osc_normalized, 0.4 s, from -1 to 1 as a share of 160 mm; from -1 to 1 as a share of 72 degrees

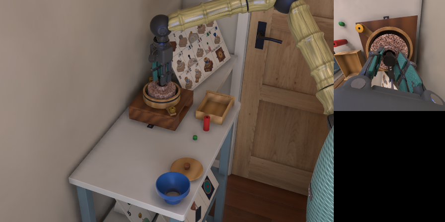R 768 -459 174, 0 -1 -100, 80 -60 1, 38. Camera 505 1055 1158, 13 -79 -60, -99 -16 0

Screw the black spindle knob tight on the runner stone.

[0.000, 0.000, 0.001, -0.001, 0.008, 0.653, 0.33]
